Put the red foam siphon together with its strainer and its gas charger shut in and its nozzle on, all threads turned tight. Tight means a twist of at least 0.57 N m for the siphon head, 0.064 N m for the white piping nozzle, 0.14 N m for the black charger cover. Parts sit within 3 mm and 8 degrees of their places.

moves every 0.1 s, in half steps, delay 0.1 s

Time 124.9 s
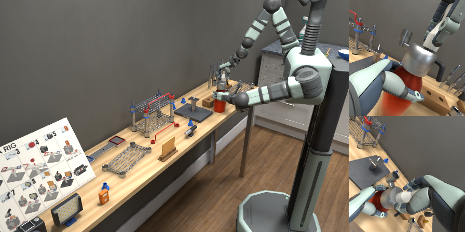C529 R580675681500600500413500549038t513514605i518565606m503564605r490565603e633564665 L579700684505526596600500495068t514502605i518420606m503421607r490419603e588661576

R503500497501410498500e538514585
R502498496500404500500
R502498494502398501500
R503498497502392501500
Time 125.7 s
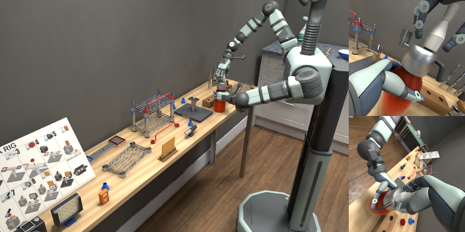C529 R580675681500600500452500412038t513514605i518565606m503564605r490565603e638576696 L579700684505526596600500495068t514502605i518420606m503421607r490419603e588661575

R505500498501390498500
R505500498501390498500
R503498497501392498500
R503498497501392498500
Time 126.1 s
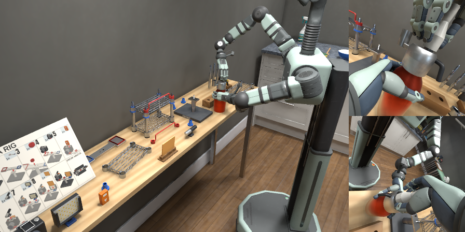C529 R580675681500600500531501405038t513514605i518565606m503564605r490565603e623583690 L579700684505526596600500495068t514502605i518420606m503421607r490419603e588661575

R503498497501392498500
R503500499501390498500
R503500499501394498500t500504500i500497500m500498500r500498500
R501498498500410500500t500507500i500493500m500495500r500494500
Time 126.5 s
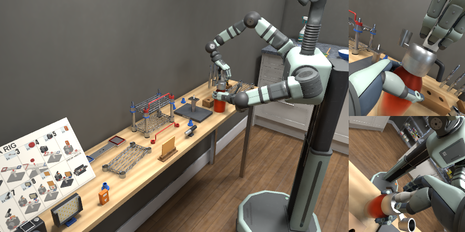C529 R580675682500600500585500448038t513514605i518565606m503564605r490565603e613586678 L579700684505526596600500495068t514502605i518420606m503421607r490419603e588661575

R501498498500432500500m500495500
R503498499502462501500t500506500i500493500m500495500r500494500
R503500499502486501500t499501500i500493500m500495500r500494500
R503500499500498500500i500493500m500495500r500494500
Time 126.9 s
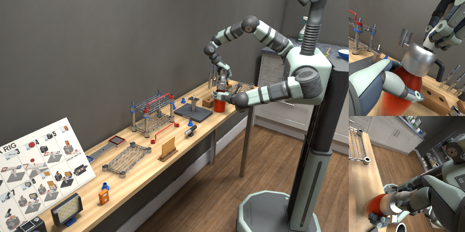C529 R580675682500600501599500488025t513520605i518556606m503558605r490557603e606588659 L579700684505526596600500495068t514502605i518420606m503421607r490418603e588661576

Ri500492499m500494500r500494500
R503498497500504500500i500498499m500494500r500494499
R502498494500522500500m500494500r500494499
R502500496500548500500t500507499i499495499m500499500r500494500
